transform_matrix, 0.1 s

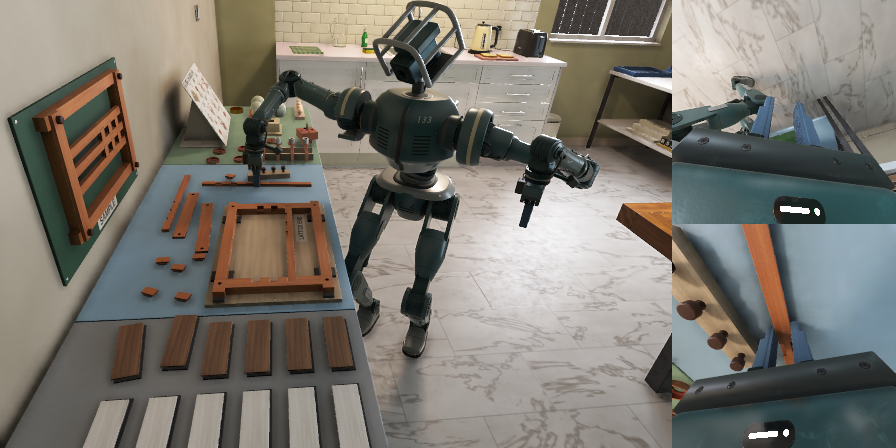R 245 -496 14, -1 0 -100, 85 52 -1, 20. L 260 418 131, 0 0 -100, 100 -5 0, 28. Base. Camera 1453 401 712, -78 -37 -50, -45 89 5
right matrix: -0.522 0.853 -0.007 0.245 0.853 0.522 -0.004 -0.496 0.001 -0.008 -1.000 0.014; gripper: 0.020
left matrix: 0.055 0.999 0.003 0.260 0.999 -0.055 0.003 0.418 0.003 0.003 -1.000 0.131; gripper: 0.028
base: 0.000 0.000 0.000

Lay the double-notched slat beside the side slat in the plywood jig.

right matrix: -0.522 0.853 -0.007 0.245 0.853 0.522 -0.004 -0.494 0.001 -0.008 -1.000 0.031; gripper: 0.000
